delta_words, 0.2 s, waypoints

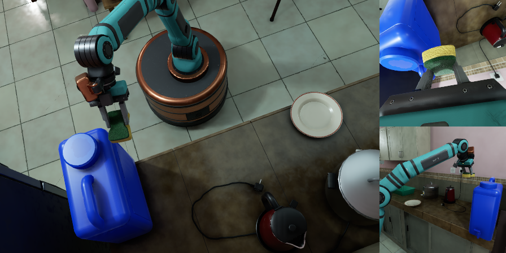R -314 892 383, 9 79 -61, 99 0 15, 45. Camera 2208, -10 92 37, 99 10 0

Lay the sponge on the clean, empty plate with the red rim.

R right 42 down 22 away 12 ccw 2 close 1
